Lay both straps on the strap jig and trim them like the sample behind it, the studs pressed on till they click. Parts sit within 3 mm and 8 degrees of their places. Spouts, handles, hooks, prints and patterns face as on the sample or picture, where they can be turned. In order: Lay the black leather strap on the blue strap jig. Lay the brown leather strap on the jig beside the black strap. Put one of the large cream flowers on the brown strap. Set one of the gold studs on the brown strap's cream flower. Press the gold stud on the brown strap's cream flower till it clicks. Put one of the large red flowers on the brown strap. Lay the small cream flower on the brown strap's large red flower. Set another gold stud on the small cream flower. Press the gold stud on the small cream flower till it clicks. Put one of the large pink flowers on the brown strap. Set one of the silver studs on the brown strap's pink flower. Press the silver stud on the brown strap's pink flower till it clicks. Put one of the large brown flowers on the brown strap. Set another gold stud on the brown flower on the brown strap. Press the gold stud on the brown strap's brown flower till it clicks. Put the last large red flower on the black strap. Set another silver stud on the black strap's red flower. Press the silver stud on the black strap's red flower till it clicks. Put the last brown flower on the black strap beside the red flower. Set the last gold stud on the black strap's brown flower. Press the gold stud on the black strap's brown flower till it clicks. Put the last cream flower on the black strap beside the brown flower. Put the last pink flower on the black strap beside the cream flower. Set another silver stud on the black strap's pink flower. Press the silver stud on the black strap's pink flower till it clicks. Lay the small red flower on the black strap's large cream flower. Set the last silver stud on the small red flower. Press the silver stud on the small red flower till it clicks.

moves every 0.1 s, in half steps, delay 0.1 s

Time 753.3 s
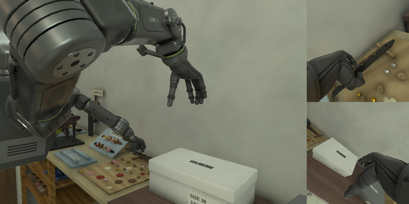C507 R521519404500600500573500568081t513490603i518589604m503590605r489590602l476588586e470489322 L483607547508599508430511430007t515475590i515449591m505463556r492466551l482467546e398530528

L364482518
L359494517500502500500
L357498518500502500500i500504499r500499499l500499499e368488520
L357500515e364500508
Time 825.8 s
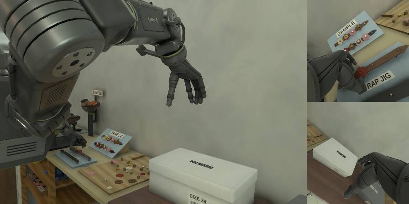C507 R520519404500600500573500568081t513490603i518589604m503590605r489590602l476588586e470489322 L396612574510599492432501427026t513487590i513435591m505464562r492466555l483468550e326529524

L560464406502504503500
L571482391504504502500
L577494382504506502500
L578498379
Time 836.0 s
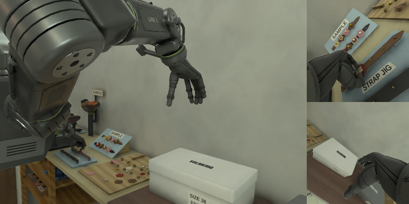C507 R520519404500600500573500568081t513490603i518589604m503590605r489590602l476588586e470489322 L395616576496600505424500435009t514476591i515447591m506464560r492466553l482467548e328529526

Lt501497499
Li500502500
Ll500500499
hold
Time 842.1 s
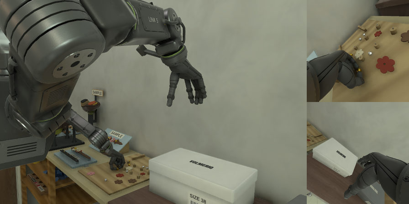C507 R520519404500600500573500568081t513490603i518589604m503590605r489590602l476588586e470489322 L459621526500600500426500433003t514472591i515450592m505464562r492466556l482467550e378542533

Lt500502499i500501499
Lt500499498i500502498r500500499l500500499
Lt501496497i501504497m500500498r500500497l500500498
Lt501494497i501505497m500500497
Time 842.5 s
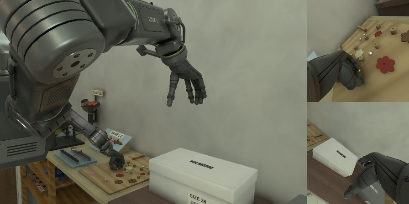C507 R521519404500600500573500568081t513490603i518589604m503590605r489590602l476588586e470489322 L459621526500600500426500433003t514473590i515452591m505464562r492466555l482467550e378542533

L499488498t501495498l501500498e504488502
L499470498t501494499i501506498m500500497r500500498l501500498e501478504
L490444507m500500497r500500498e483464510
L473418520t501494498r500500498l500500498e461450514
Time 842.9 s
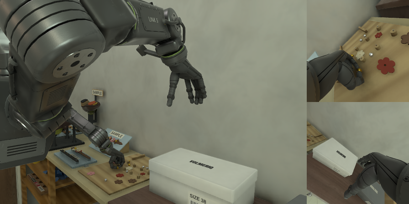C507 R521519404500600500573500568081t513490603i518589604m503590605r489590602l476588586e470489322 L459619526500600500426500433002t515472590i516452591m505464558r492466552l483467547e378541533

L445418540t501493498i501507497m500500497r500500498l500500498e429448515
L416440561e397454511
L395468579t501493497m500500498r500500498l500500498e381466503
L383488588e376476494
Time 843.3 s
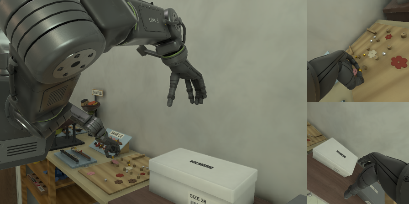C507 R521519404500600500573500568081t513490603i518589604m503590605r489590602l476588586e470489322 L450608533500600500426500433001t515472591i516453592m505464555r492466550l482467545e368533535

L381496592i501507496m500499498r499499498l500499499
L380500590
L381498592
L380498590
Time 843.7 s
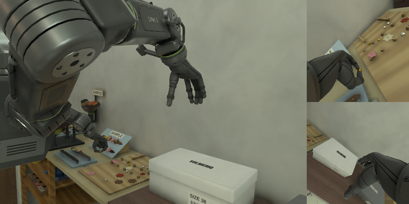C507 R520519404500600500573500568081t513490603i518589604m503590605r489590602l476588586e470489322 L431607548500600500426500433002t515472590i515453592m505463553r491465548l482466544e348530534

L380500590r500499499l500499499
L380500590
L382504589
L386508588
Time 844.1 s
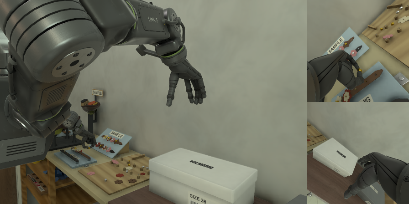C507 R520519404500600500573500568081t513490603i518589604m503590605r489590602l476588586e470489322 L412607563500600500426500433002t515472590i515453592m505463553r491464547l482465543e333528528

L399514576
L420516561
L447516539
L471510521
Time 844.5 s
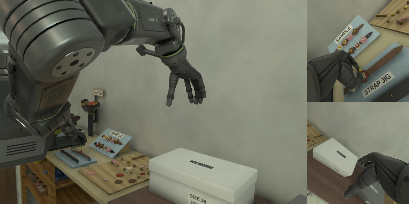C507 R520519404500600500573500568081t513490603i518589604m503590605r489590602l476588586e471489322 L397609575500600500426500433002t515472590i515453592m505463553r491464547l482465543e325528524

hold
hold
hold
hold
hold
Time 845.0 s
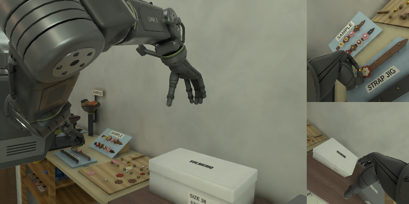C507 R520519404500600500573500568081t513490603i518589604m503590605r489590602l476588586e470489322 L394610576500600500426500433002t515472590i515453592m505463553r491464547l482465543e325528524

hold
L502498496
hold
hold
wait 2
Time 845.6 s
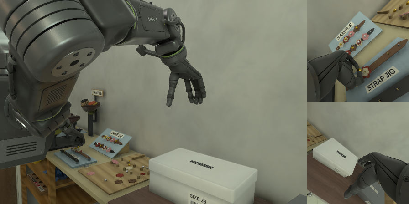C507 R520519404500600500573500568081t513490603i518589604m503590605r489590602l476588586e470489322 L395610576500600500426500433002t515472590i515453592m505463553r491464547l482465543e325528524

L502508496
L504516495
L504520495502500499500
L504518495
L502514496
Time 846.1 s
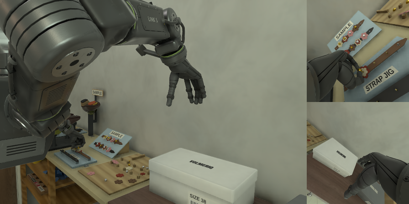C507 R520519404500600500573500568081t513490603i518589604m503590605r489590602l476588586e470489322 L395612576500600500426500433002t515472590i515453592m505463553r491464547l482465543e326529525

L500510497
L499506498
hold
hold
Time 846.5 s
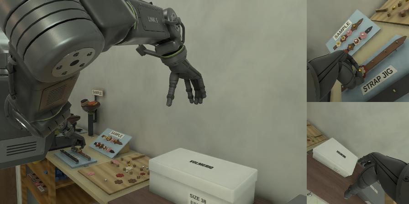C507 R520519404500600500573500568081t513490603i518589604m503590605r489590602l476588586e470489322 L396615576501600501426501433002t515472590i515453592m505463553r491464547l482465543e327529525

hold
Lt500497499i501504498
Lt500500501i500501500
Lt500501500i500499500
Lt500502500i499498500
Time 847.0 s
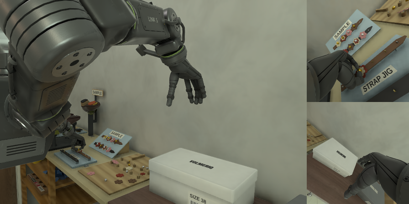C507 R520519404500600500573500568081t513490603i518589604m503590605r489590602l476588586e470489322 L396615576501600501426501433002t515472591i516453592m505463553r491464547l482465543e327529525

hold
Li500499500
L499494498i500499500
L500486497498500501500
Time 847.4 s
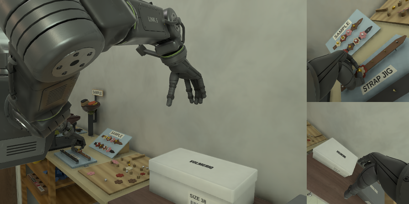C507 R520519404500600500573500568081t513490603i518589604m503590605r489590602l476588586e470489322 L396615576501600501426501433005t515474591i515451592m505463553r491464547l482465543e327529525

L500482497t500499500i500498500m500501504r500500503l500501501
Lm500500505r500501503l500502505
Lm500500506r500500505l500501503
L499496498t500499500m500500505r500500503
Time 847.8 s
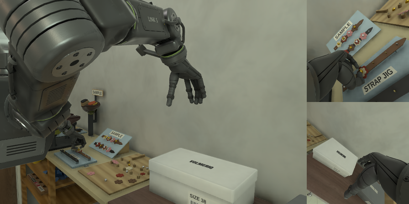C507 R520519404500600500573500568081t513490603i518589604m503590605r489590602l476588586e470489322 L396613575500600500426500433005t515473591i515449592m505463557r492465550l482467546e326529525

Lm500500504r500500503l501500501
Li500500499
Lt499497500i500504500m500500502r500501503l501501504
Lt500495500i501506500
Lr500501502
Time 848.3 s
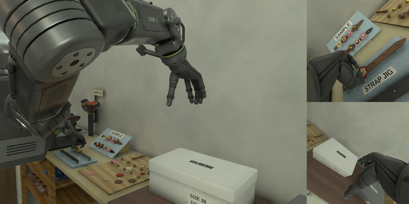C507 R520519404500600500573500568081t513490603i518589604m503590605r489590602l476588586e470489322 L396613575500600500426500433004t515472591i515449592m505463562r492465554l482467548e326529525

Lt500496500i501506499
Lt500497500i500505499
Lt500497500
Lt500496500
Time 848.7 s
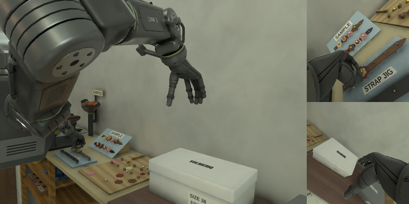C507 R520519404500600500573500568081t513490603i518589604m503590605r489590602l476588586e470489322 L396613575500600500426500433000t515467591i516456592m506463562r492466556l482467550e326529525

L499508498t500498498i500503498
L499516498t501497498i501504498m500500498r500500498l500500498
L497528500m500500497
L494534499t502491495i502509495r500500497
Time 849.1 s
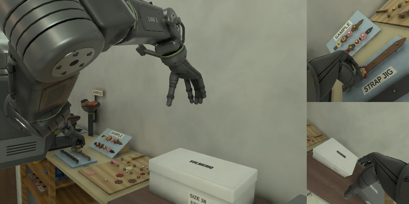C507 R520519404500600500573500568081t513490603i518589604m503590605r489590602l476588586e470489322 L396613575500600500426500433000t514466590i516457591m506463561r492466555l482467549e327529525

L494536499t502484491i503515490m500500497l500500498
Lt503481489i504517488m500500497r500500498
Lr500500498l501499498
Lm500500497r500500498l501499498
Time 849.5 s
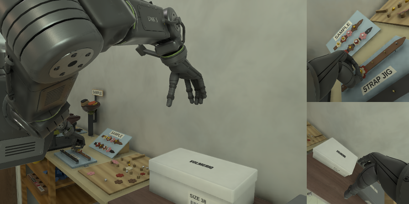C507 R520519403500600500573500568081t513490603i518589604m503590605r489590602l476588586e471489322 L396614575501600501426501433000t514466588i516458589m506463558r492466552l482467547e327529525

Lr500500498
Lt501499503i500500503m500500506r500500504l500501504
L496518501t500508503i498490503r500500505l500501504
L499498498t500513503i498484503r500499504
L500478497t499522503i497479503r500500502
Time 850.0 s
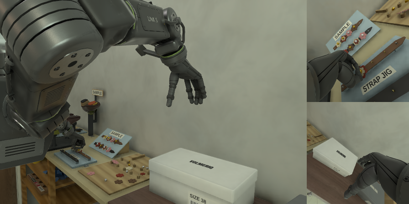C507 R520519403500600500573500568081t513490603i518589604m503590605r489590602l476588586e471489322 L396614575501600501426501433000t514466587i516456588m506463562r492466555l482468549e327529525

L502458499t499526503i497477503
L511450477500498500500t499519500i498487500
L529458442500496500500t499507500i499495500
L546474407500494500500t500499500
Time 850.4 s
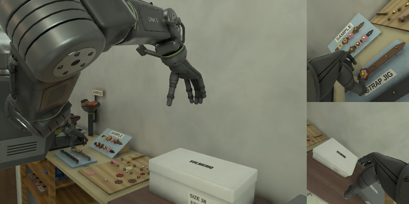C507 R520519405500600500573500568081t513490603i518589604m503590605r489590602l476588586e471489322 L397610575500600500426500433030t513490591i513433592m506463563r492466556l482468550e325528524

L561488386500494500500
L566496377500494500500
L568498373499492498500e530502520
L570498372499492498500t500499500e544500527
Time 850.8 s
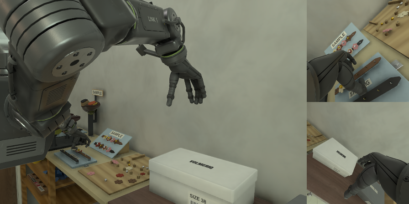C507 R520519404500600500573500568081t513490603i518589604m503590605r489590602l476588586e471489322 L406607556499600500429499430029t513489591i513433592m506463563r492466556l482468550e324528523

L568498373500492497500
L567500372500492500500
L567504372500492500500
L567514374500492500500
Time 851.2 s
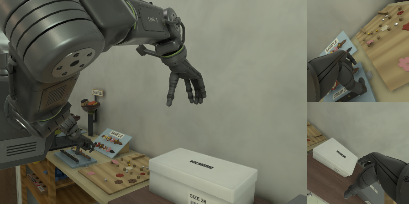C507 R520519404500600500573500568081t513490603i518589604m503590605r489590602l476588586e470489322 L418607536499600500432500427028t513489591i513433592m506463563r492466556l482468550e333529528

L563528382499492498500e617538531
L553538399499494498500
L537542426499496498500
L522534452
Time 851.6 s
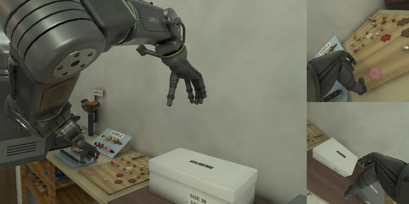C507 R520519404500600500573500568081t513490603i518589604m503590605r489590602l476588586e470489322 L427610519500600500435500424028t513489591i513433592m506463563r492466556l482468550e350535533

L510520476500498500500
hold
hold
hold
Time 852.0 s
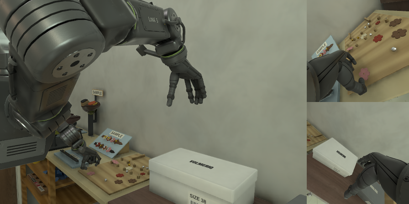C507 R520519404500600500573500568081t513490603i518589604m503590605r489590602l476588586e470489322 L430615513500600500436500423028t513489591i513433592m506463563r492466556l482468550e357539534

hold
hold
hold
L497500502
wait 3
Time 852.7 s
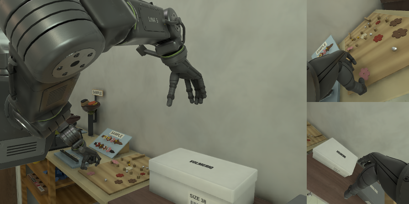C507 R520519404500600500573500568081t513490603i518589604m503590605r489590602l476588586e470489322 L430615514500600500436500423028t513489591i513433592m506463563r492466556l482468550e357539534

hold
L497518500
L497534500
L496542498
L499538498
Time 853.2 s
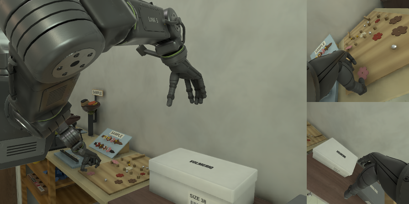C507 R520519404500600500573500568081t513490603i518589604m503590605r489590602l476588586e470489322 L430617514500600500436500423028t513489591i513433592m506463563r492466556l482468550e358540534

L499524498
hold
L497504500
hold
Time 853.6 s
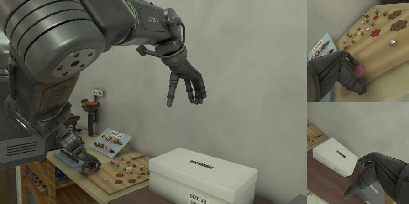C507 R520519404500600500573500568081t513490603i518589604m503590605r489590602l476588586e470489322 L430622514500600500436500423028t513489591i513433591m506463563r492466556l482468550e359543533

hold
Lt500497500i500503500
Lt501495500i501505500
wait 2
Lt500498500i500505500
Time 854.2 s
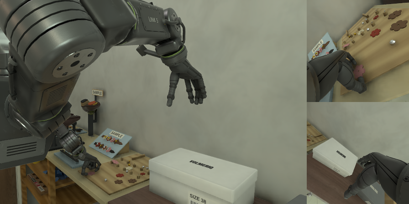C507 R520519404500600500573500568081t513490603i518589604m503590605r489590602l476588586e470489322 L430622514500600500436500423025t513486591i513434591m506463563r492466556l482468550e359543533

hold
Lt500502500i500501500
Lt500499499i500503499m500500498r500500499
L498500497t500497499i501505499m500500497r500500497l500500498
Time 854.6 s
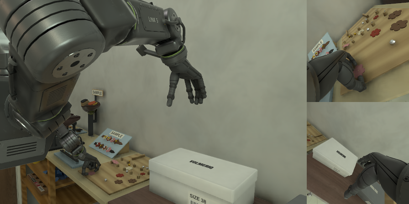C507 R520519404500600500573500568081t513490603i518589604m503590605r489590602l476588586e470489322 L430622514500600500436500423021t514484591i514438591m506463563r492466556l482468550e359543533

L499492498
L499480498t500497500m500500497l501500498
L497456502t500496500i500504500m500500497r500500498l501500498e488472507
L494436509r500500498e476460508
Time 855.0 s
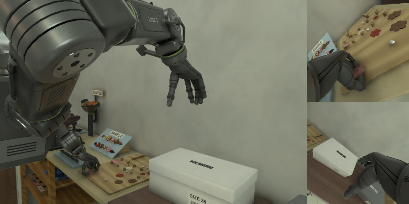C507 R520519404500600500573500568081t513490603i518589604m503590605r489590602l476588586e470489322 L430621514500600500436500423017t513482590i514441590m506463560r492467553l482468548e358543533

L479424535500502500500t501497499m500500497r500500498l500500498e445444503
L462426567500504500500r500500498
L448446598500508500500t501498500r500499499l500499499
L437468618500508500500t500499500i500501500m500500501l500499500
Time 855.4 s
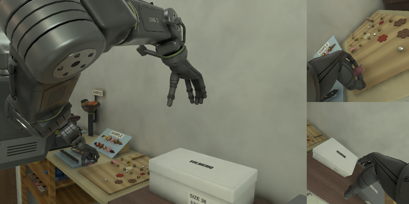C507 R521519404500600500573500568081t513490603i518589604m503590605r489590602l476588586e470489322 L427611518500600500435500424015t514480590i514443591m506463556r492467551l483467546e351535534

L433486628500510500500m500500502r500499501l500499501
L431494632502508499500m500500503r500500502l500500502
L429498634502508499500t500501500i500501500m500500503l500500502
L429500634502508499500r500500502
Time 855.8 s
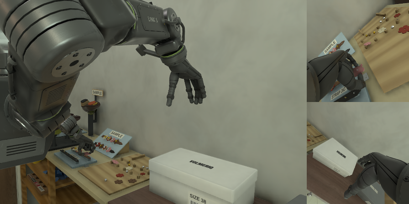C507 R520519404500600500573500568081t513490603i518589604m503590605r489590602l476588586e470489322 L417607538499600500431499427014t514480590i514442591m506463557r492466551l482466546e334529529

L430504631502510499500m500500502l500500502
L434506623502508499500
L446508602502508499500r500500501
L459508577
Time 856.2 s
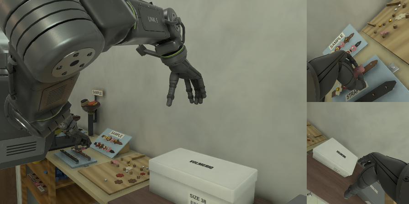C507 R520519404500600500573500568081t513490603i518589604m503590605r489590602l476588586e471489322 L406608559500600500428500431016t514481591i514442592m506463560r492466553l482467548e326528524

L476506545m500500501
hold
Li500500499
L497500500
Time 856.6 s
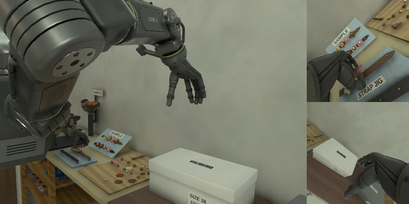C507 R520519404500600500573500568081t513490603i518589604m503590605r489590602l476588586e471489322 L401609569500600500426500433016t514481591i514442592m506463561r492466554l482467549e326528524

hold
Li500501500
Lr500500501
hold
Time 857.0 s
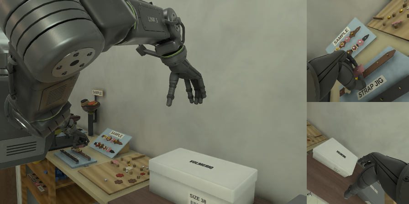C507 R520519404500600500573500568081t513490603i518589604m503590605r489590602l476588586e470489322 L401609569500600500426500432016t514481591i514441591m506463561r492466554l482467549e326528524

L500498497
hold
hold
hold
L502512493499506498500
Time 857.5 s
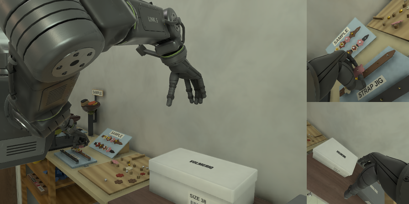C507 R520519404500600500573500568081t513490603i518589604m503590605r489590602l476588586e470489322 L401609569500600500426500432016t514481591i514441591m506463561r492466555l482467549e326528524

L505524489495510496500
L507532485492514496500
L507532485491514494500
L503524490
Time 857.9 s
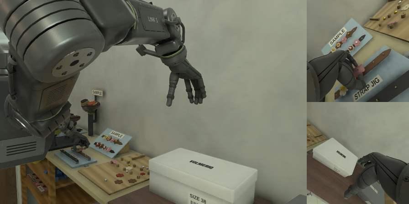C507 R520519404500600500573500568081t513490603i518589604m503590605r489590602l476588586e470489322 L402612568501600498423500436016t514481591i514441591m506463561r492466555l482467549e327529525

L502516496
L501510502
L501508502
L500508500
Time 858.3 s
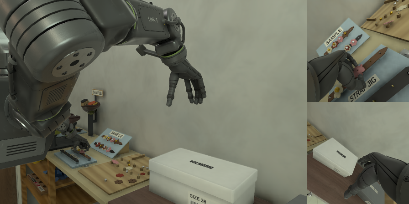C507 R520519404500600500573500568081t513490603i518589604m503590605r489590602l476588586e470489322 L403616567503600495421499439016t514481591i514441591m506463561r492466555l482467549e329529526

L499508498
hold
hold
hold
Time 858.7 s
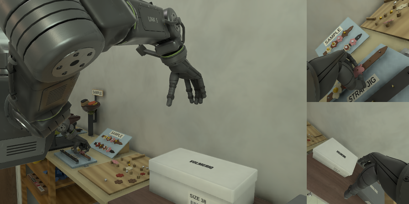C507 R520519404500600500573500568081t513490603i518589604m503590605r489590602l476588586e470489322 L403617567503600495421500439016t514481590i514441591m506463561r492466555l482467549e329530526

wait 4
Li500501500
hold
Lt500501500i500499500
Lt500502500i500498500
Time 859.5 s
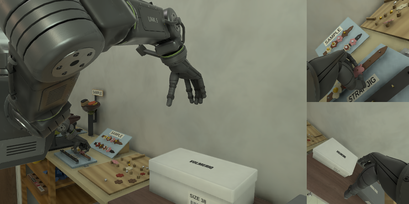C507 R520519404500600500573500568081t513490603i518589604m503590605r489590602l476588586e471489322 L403617567503600495421500439016t514481590i514441591m506463561r492466555l482467549e329530526

Lt500503500i500497500
Lt500503500i500497500
Lt499505500i499495500
Lm500500501l500500501
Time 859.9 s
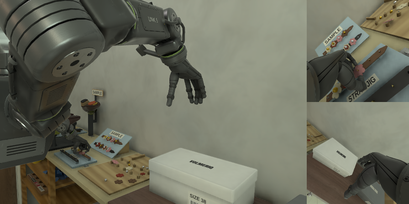C507 R520519404500600500573500568081t513490603i518589604m503590605r489590602l476588586e471489322 L403617567503600495421499439021t514484590i514438591m506463561r492466555l482467549e330530526

Lt499502500
hold
L500496500
L500482500
L502464496r500500501
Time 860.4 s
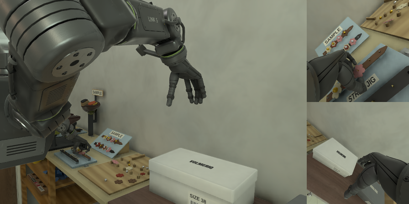C507 R520519404500600500573500568081t513490603i518589604m503590605r489590602l476588586e470489322 L403617567503600495421499439026t513487590i513434591m506463562r492466555l482467550e330530526

L512446476l500501500
L527438453
L547452426501498502500
L562472405501496502500
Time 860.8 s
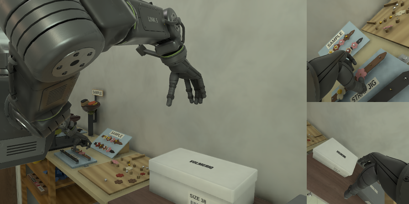C507 R520519404500600500573500568081t513490603i518589604m503590605r489590602l476588586e470489322 L405610564503600495421499439026t513487590i513434591m506463562r492466556l482467550e327528525

L574488391503496500500
L578496386503496500500e546504526
L577498385e557510528
L577498385503496500500e568510532
